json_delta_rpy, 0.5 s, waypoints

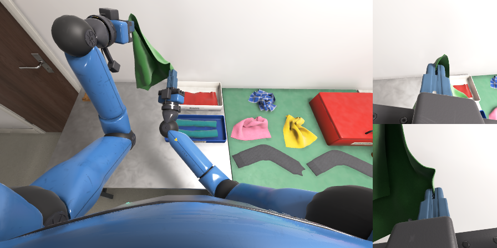R 608 54 408, 91 -6 41, -24 -88 40, 2. L 616 177 595, 89 -22 -41, -25 -97 -3, 2. Base. Head 0 60. Camera 97 1 891, 50 0 -87, 0 -100 0

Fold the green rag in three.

{"right": {"position": {"x": 3.3, "y": -28.7, "z": -3.0}, "rotation": {"roll": 5.1, "pitch": 16.9, "yaw": 2.3}, "grip": 0.00}, "left": {"position": {"x": 9.5, "y": 5.6, "z": -40.1}, "rotation": {"roll": 1.2, "pitch": -0.4, "yaw": -12.3}, "grip": 0.00}, "base": {"forward": 0.0, "left": -0.2, "turn_left": 0.0}}
